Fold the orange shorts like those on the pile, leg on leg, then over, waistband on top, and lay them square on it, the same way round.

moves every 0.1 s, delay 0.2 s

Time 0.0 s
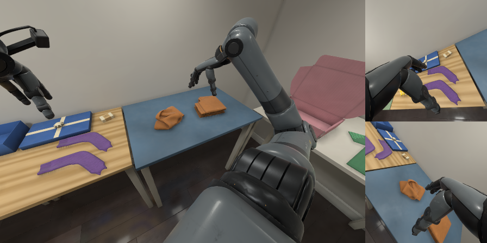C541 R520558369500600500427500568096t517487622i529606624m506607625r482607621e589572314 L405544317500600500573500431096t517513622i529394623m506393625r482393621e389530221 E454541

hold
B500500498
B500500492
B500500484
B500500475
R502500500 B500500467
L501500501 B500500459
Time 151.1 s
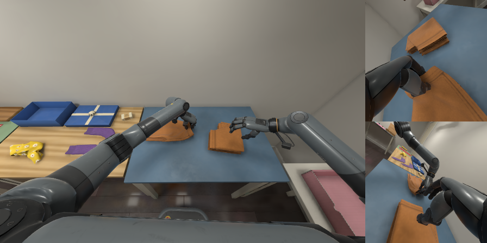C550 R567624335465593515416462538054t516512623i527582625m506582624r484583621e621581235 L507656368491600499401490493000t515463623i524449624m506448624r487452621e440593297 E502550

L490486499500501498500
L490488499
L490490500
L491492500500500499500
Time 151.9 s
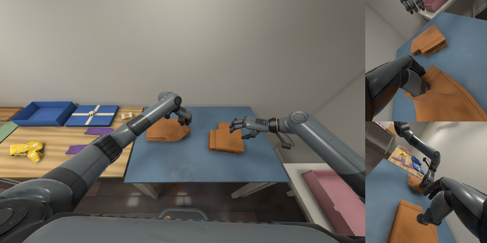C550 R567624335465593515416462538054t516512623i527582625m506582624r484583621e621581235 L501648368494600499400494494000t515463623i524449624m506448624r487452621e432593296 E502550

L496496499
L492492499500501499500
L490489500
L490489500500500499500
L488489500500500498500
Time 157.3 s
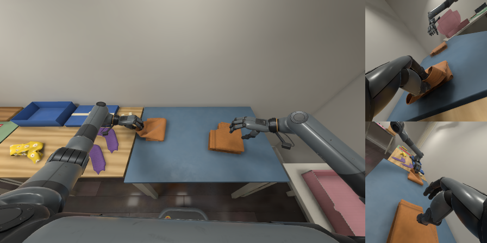C550 R567624335465593515416462538054t516512623i527582625m506582624r484583621e621581235 L430655365551586509416552485000t514462623i524449625m506447625r487452621e409593284 E502550

hold
hold
hold
hold
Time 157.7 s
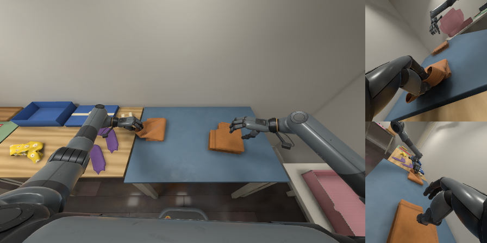C550 R567624335465593515416462538054t516512623i527582625m506582624r484583621e621581235 L429657365552585510417553484000t514462623i524449625m506447625r487452621e409593285 E502550

Lt507467484i498519491
Lt505476489i499512494m500506496r500496500
Lt503495497i500496499m500496498r499489501
Lt503508501i501488500m500489500r499485501
Lt503511501i501486500m500488500r499490500
Lt502513502i501487500m500490501r499492499
L500500500t500506500i501494500m500496500
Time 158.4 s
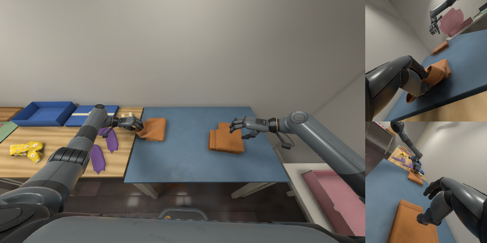C550 R567624335465593515416462538054t516512623i527582625m506582624r484583621e621581235 L429657365552585510417553484006t516464623i524442624m506440624r486441622e409593285 E502550

Lt500501500i500499500
Li500502500m500501500r500498500
Lm500501500
Lt500496499i500501500r500503500
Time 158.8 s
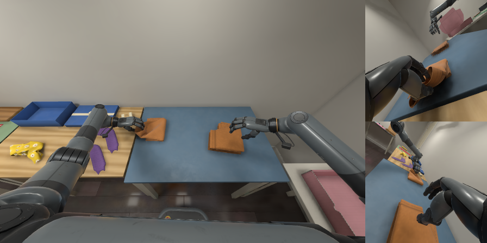C550 R567624335465593515416462538054t516512623i527582625m506582624r484583621e621581235 L429657365552585510417553484021t517472624i525435624m506434624r486435621e409593285 E502550

L500500500t500492498i500502499m500502499
Lt500491498r500504500
Lt500494499
Lt500498500
hold
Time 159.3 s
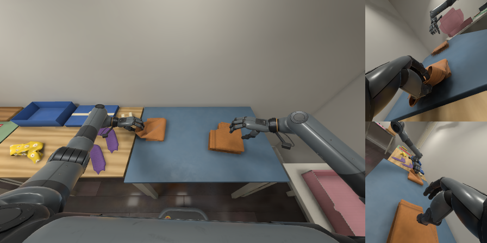C550 R567624335465593515416462538054t516512623i527582625m506582624r484583621e621581235 L429657365552585510417553484011t517464622i525437623m506436624r486439621e409593285 E502550

L499500500t500501501i500500501
L496499499t500503501i500499501m500499501r500499500
L492497499t500507501i500497501m500498501r500495500
L490497499t500508501m500497501r499494500
L489496498500499499500i500497500
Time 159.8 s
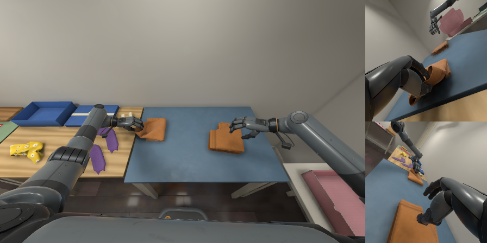C550 R567624335465593515416462538054t516512623i527582625m506582624r484583621e621581235 L427656365552585510417553484017t517468623i525435624m506435624r486437621e409593285 E502550

L489495498t500505500i500497500m500498500r500496500
L488494498500499500500m500498500
L487494498500498501500
L487493496500498502500t500502500i500499500m500498500r500498500
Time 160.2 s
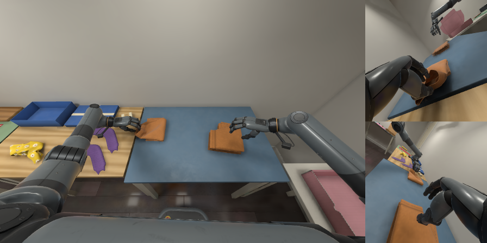C550 R567624335465593515416462538054t516512623i527582625m506582624r484583621e621581235 L423654364553584511417554483025t517474623i525432624m506432625r486432621e407591285 E502550

L487492496500498502500
L487491497500498501500t500502500i500499500e488498490
L488490497500498501500i500499500m500499500
L489491496499498501500t500502500i500498500m500498500r500498500
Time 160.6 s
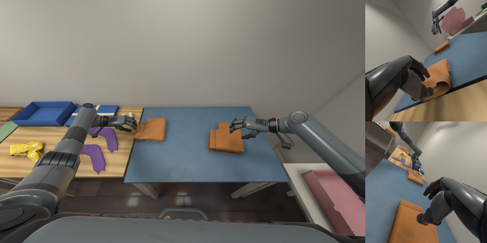C550 R567624335465593515416462538054t516512623i527582625m506582624r484583621e621581235 L417651363550586512417551480028t517476623i526431624m506431625r485430621e402592280 E502550

L490490496499497502500i500498500
L491489496499497503500t500503500i500497500m500497500r500497500
L493489495499497503500
L493489496499497503500t500503500i500497500m500497500r500497500
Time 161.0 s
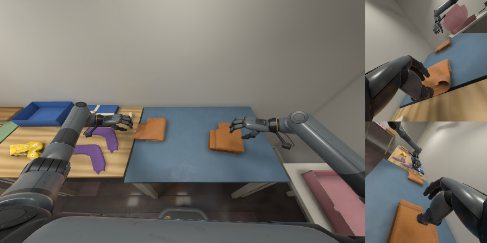C550 R567624335465593515416462538054t516512623i527582625m506582624r484583621e621581235 L412646361547588513416548476032t517478623i526429624m506429625r485428621e397592274 E502550

L494489496499498503500
L495489496500498502500t500502500i500498500m500498500r500498500
L497491496500498502500
L497492497499498502500
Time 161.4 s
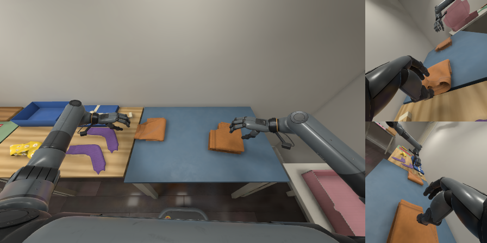C550 R567624335465593515416462538054t516512623i527582625m506582624r484583621e621581235 L410642360542590514415544472038t517480623i526426625m506426625r485425621e393592268 E502550

hold
L500499499
hold
hold
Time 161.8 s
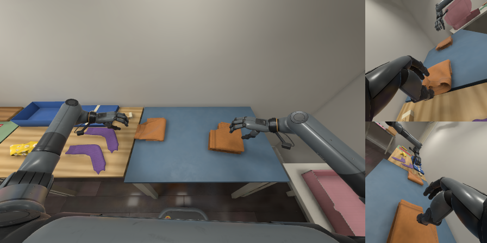C550 R567624335465593515416462538054t516512623i527582625m506582624r484583621e621581235 L409640359540591514414542470039t517481623i526425625m506425625r485425621e391592266 E502550

R492498503500499499500
R484497506500498499500t501499500i500501500m500501500
R479496509500497498500
R477496510499497498500r500501500
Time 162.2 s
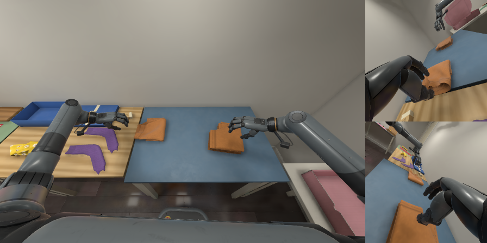C550 R564624336466593515415463537054t516512623i527582625m506582624r484583621e620581237 L409640359540590514414543471039t517481623i526425625m506425625r485425621e391592266 E502550

R476496510499497498500t500499500i500501500m500501500
R475496510500496498500
R473495510500496498500
R472495511499496498500t500499500i500501500m500501500
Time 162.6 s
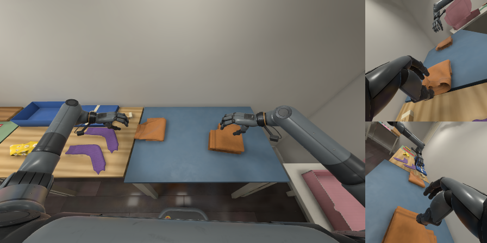C550 R554622340468594512412466533056t517511623i527583625m506583624r484583621e619582246 L409640359540590514414543471039t517481623i526425625m506425625r485425621e391592265 E502550

R470496512499496498500
R469496512500496497500t500499500r500501500
R467495512500496497500
R467495512500496498500t500499500i500501500m500501500e487501529
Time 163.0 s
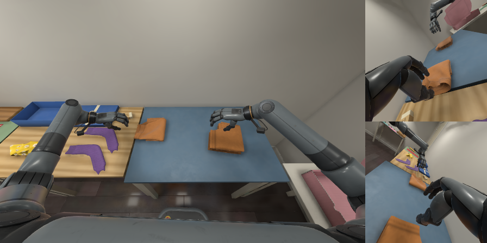C550 R541621345471595509409470527057t517510623i527584625m506584624r484584621e615584257 L409640359540590514414543471039t517481623i526425625m506425625r485425621e391592265 E502550

R466496513499496498500
R465496513499496497500t500499500r500501500
R464497513500495497500
R464497512500495498500
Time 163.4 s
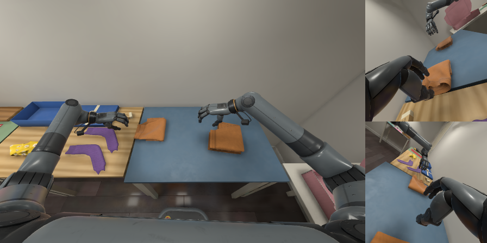C550 R526619350475597505406474522059t517509623i527584625m506585624r484584621e607585270 L409640359540590514414543471039t517481623i526425625m506425625r485425621e391592265 E502550

R465497512500496498500
R465497512500497498500t500499500i500501500m500501500
R464497512500497498500
R464497512500497498500
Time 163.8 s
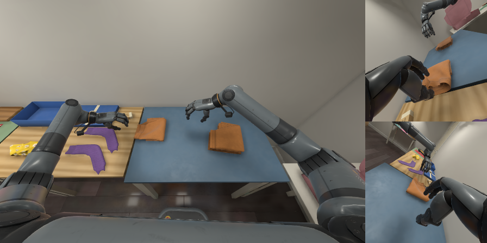C550 R511618356478597503404478516059t517509623i527585625m506585624r484585621e597585282 L409640359540590514414543470039t517481623i526425625m506425625r485425621e391592265 E502550

R465497511501497498500
R466497511501497498500
R467498510500497499500
R468498510500497499500
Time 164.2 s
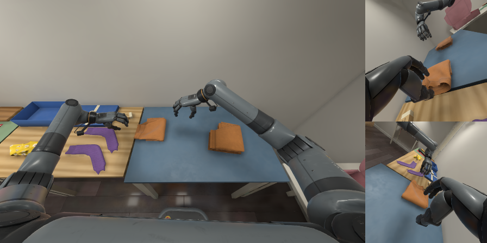C550 R496617361481598502402481511060t517508623i527585625m506585624r484585621e585584292 L409640359540590514414543470039t517481623i526425625m506425625r485425621e392592265 E502550

R470498510501498498500
R471498509501498498500r500501500
R472499508500498499500
R473498508500498499500
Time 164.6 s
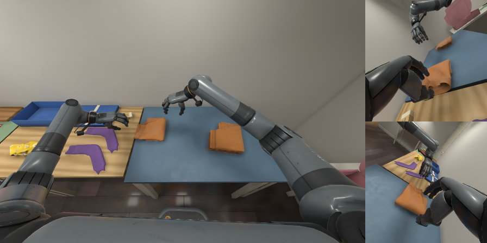C550 R481616365484599501402484507061t517508623i527585625m506586624r484585621e572581299 L409640359540590514414543470039t517481623i526425625m506425625r485425621e392592265 E502550

R475498507500498499500
R476499507501498499500
R478500506501498499500
R481499505500498499500
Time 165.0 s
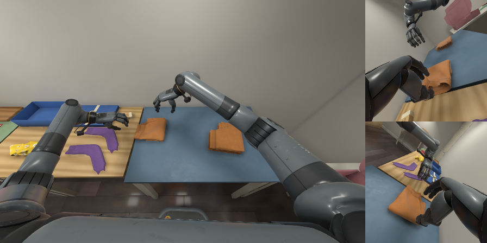C550 R471616368485599500401485504061t517508623i527585625m506586624r484586621e560577303 L409640359540590514414543471039t517481623i526425625m506425625r485425621e392592265 E502550

R489499503
hold
R501500500501500500500
L501499500
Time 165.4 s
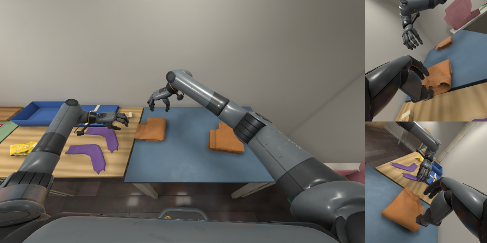C550 R466616370486599500401486502061t517508623i527585625m506586624r484586621e553574304 L409640359540590514415543470039t517481623i526425625m506425625r485425621e392592265 E502550

hold
R500501500
R500504500e501501501 L500499500e498502499
R500508500e501505501 L500499500e497505498
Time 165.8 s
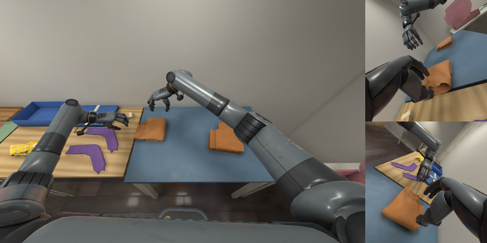C550 R466616370486599500401486502061t517508623i527585625m506586624r484586621e553574304 L409640359540590514414543471039t517481623i526425625m506425625r485425621e392592266 E502550

R501511500e501510501 Le496508498
R500513500e500513500 Le495510497
R500515500e500516500 Le495512497
R500517500e500518500 Le495514497
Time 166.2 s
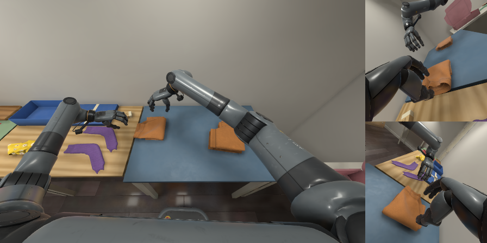C550 R466616370486599500401486502061t517508623i527585625m506586624r484586621e554574305 L409635359540591514414542470039t517481623i526425625m506425625r485425621e390590265 E502550

R500518500e500520500 Le495514497
R500519500e500520500 Le495515498
R500521500e500521500 Le495515498
R501521500e500521500 Le495515498
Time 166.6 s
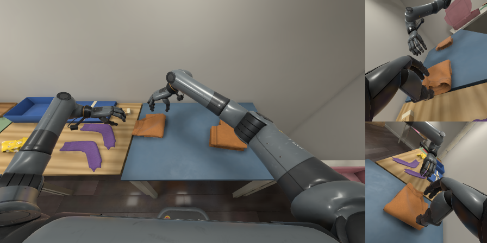C550 R466616370486599500401486502061t517508623i527585625m506586624r484586621e554572305 L409626359540591514414542471039t517481623i526425625m506425625r485425621e388587263 E502550

R500520500e500521500 Le496515499
R500519500e500520500 Le496515499
R500518500e500519500 Le496513500
R501517500e501517500 Le497512500
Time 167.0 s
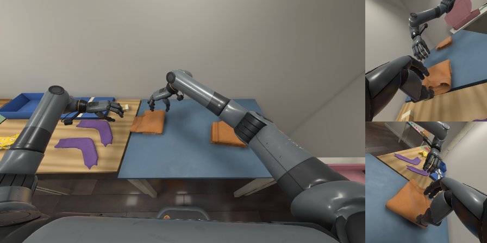C550 R466616370486599500401486502061t517508623i527585625m506586624r484586621e554574305 L409618359540591513414542471039t517481623i526425625m506425625r485425621e386586263 E502550

R500515499e501514500 L500500500e498510500
R500512499e500512500 Le498508500
R500508500e500509500 Le498506500
R500505500e500506500
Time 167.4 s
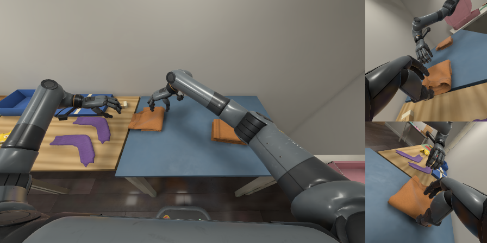C550 R466616370486599500401486502061t517508623i527585625m506586624r484586621e554574305 L409611359540590514414543471039t517481623i526425625m506425625r485425621e385584262 E502550

hold
hold
hold
hold
R500505500
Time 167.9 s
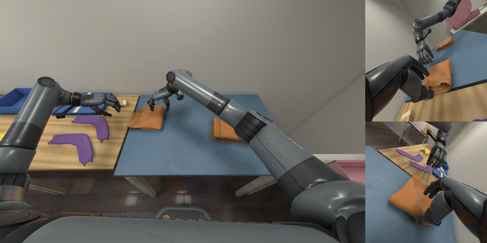C550 R466616370486599500401486502061t517508623i527585625m506586624r484586621e554573305 L409610359540590514414543471039t517481623i526425625m506425625r485425621e384583263 E502550

R500510500
R501513500
R501514500
R500515500
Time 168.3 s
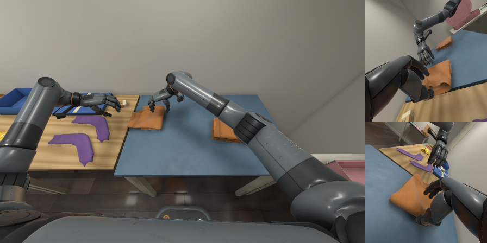C550 R466619370486599500401486502061t517508623i527585625m506586624r484586621e553575304 L409610359540590514414543471039t517481623i526425625m506425625r485425621e384583263 E502550

R500514500
R500513500
R500510500
R501506500
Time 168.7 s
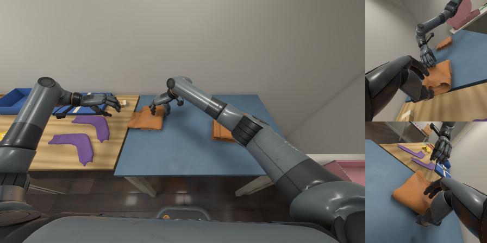C550 R466625370486599500401486502061t517508623i527585625m506586624r484586621e552577303 L409610359540590514414543471039t517481623i526425625m506425625r485425621e384583263 E502550

hold
R500500500
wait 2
R500502500
R500504500
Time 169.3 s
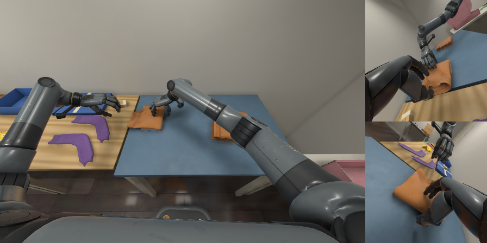C550 R466627370486599500401486502061t517508623i527585625m506586624r484586621e551577303 L409610359540590513414543471039t517481623i526425625m506425625r485425621e384583263 E502550

R500504499
R500504499
R500505500
R500505500
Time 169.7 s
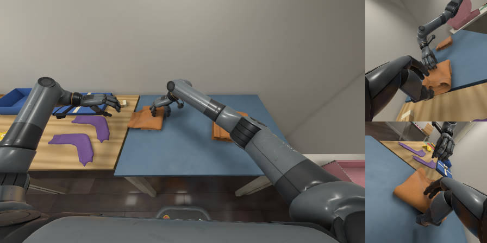C550 R466628370486599500401486502061t517508623i527585625m506586624r484586621e551578303 L409610359540590513414543471039t517481623i526425625m506425625r485425621e384583262 E502550

R500504500
R501504500
R501505500
R500505500
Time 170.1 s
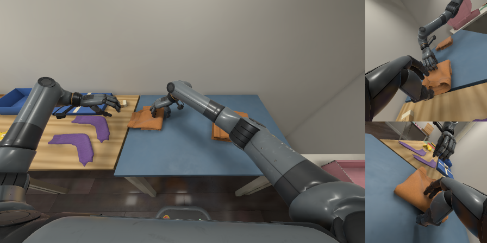C550 R466630370486599500401486502061t517508623i527585625m506586624r484586621e550578302 L409610359540590513414543471039t517481623i526425625m506425625r485425621e384583263 E502550

R500504500
R500504500
R500504500
R500505499
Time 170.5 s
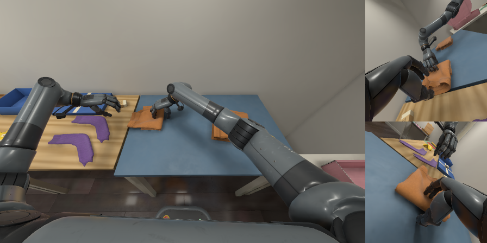C550 R466632370486599500401486502061t517508623i527585625m506586624r484586621e550579302 L409610359540590514414543471039t517481623i526425625m506425625r485425621e384583263 E502550

R500500500
hold
Ri500501500m500501501
hold
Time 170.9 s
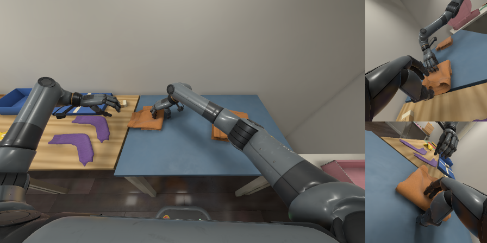C550 R466632370486599500401486502061t517508623i527585625m506586624r484586621e549579302 L409610359540590514414543471039t517481623i526425625m506425625r485425621e384583263 E502550

hold
hold
hold
R500501500500500499500
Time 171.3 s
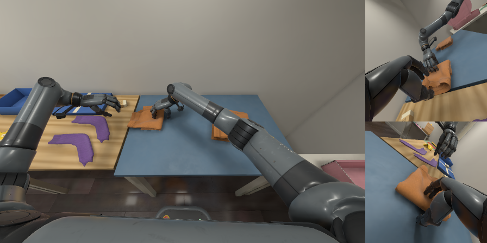C550 R466633370486599500401486502062t517508623i527586625m506586625r484586621e549579302 L409610359540590514414543471039t517481623i526425625m506425625r485425621e384583263 E502550

R500502499500501498500
R499502499500501497500
R499502500t500499500m500500499
hold
R500502500
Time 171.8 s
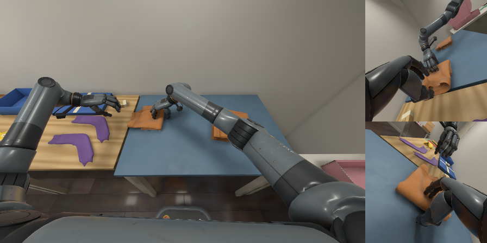C550 R466633370489599501401489503061t517508623i527586625m506586625r484586621e549578302 L409610359540590514414543471039t517481623i526425625m506425625r485425621e384583263 E502550

R500503500
hold
Ri500499500m500500501
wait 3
R500503500499499499500t500503500i500499500m500499500r500495500
R499503500t500508500i500496500m500498500r501494500
R498503500t501516500i499492500m500496500
